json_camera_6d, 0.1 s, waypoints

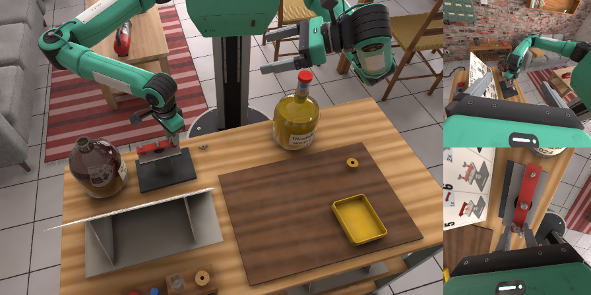R -157 -31 1027, 3 59 81, -66 -59 46, 27. L 106 -215 721, -91 11 41, 18 -78 60, 110. Base. Camera 975, -4 -59 -81
{"right": {"position": [-0.157, -0.031, 1.027], "rotation": [-0.752, 0.545, -0.371, -0.658, -0.594, 0.463], "gripper": 0.027}, "left": {"position": [0.106, -0.215, 0.721], "rotation": [-0.383, -0.619, -0.686, 0.182, -0.778, 0.601], "gripper": 0.110}, "base": [0.000, 0.000, 0.000]}

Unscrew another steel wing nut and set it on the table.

{"right": {"position": [-0.157, -0.031, 1.028], "rotation": [-0.503, 0.705, -0.500, -0.864, -0.388, 0.321], "gripper": 0.000}, "left": {"position": [0.106, -0.215, 0.722], "rotation": [-0.382, -0.620, -0.685, 0.182, -0.777, 0.602], "gripper": 0.110}, "base": [0.000, 0.000, -0.001]}
